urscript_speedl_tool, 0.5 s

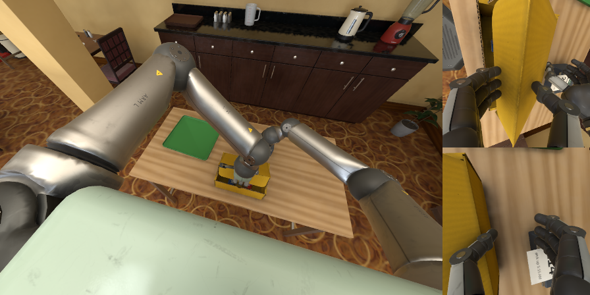R 153 698 456, -26 91 31, 35 -21 91, 62, tips 0 -41 145, 23 38 147, 0 39 147, -23 39 147. L 99 627 284, 10 94 33, 26 -35 90, 50, tips 0 35 145, 23 -33 146, 0 -33 146, -23 -33 147. Base. Head 16 56. Camera 800, 0 83 56, 100 0 0

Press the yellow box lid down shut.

speedl(in_tool([-0.005, 0.013, -0.024, 0.00, 0.00, 0.00]), a=5) # right
rq_move(187) # right
set_thumb([0.000, 0.025, -0.004]) # right
set_index([0.000, -0.020, -0.002]) # right
set_middle([0.000, -0.022, -0.002]) # right
set_ring([0.000, -0.020, -0.002]) # right
speedl(in_tool([0.002, -0.046, 0.040, 0.00, 0.00, 0.00]), a=5) # left
rq_move(158) # left
set_thumb([0.000, -0.004, 0.000]) # left
set_index([0.000, 0.001, 0.002]) # left
set_middle([0.000, 0.000, 0.000]) # left
set_ring([0.000, 0.000, 0.000]) # left
set_base([0.000, 0.000, 0.000])
set_head([0.00, 0.00])
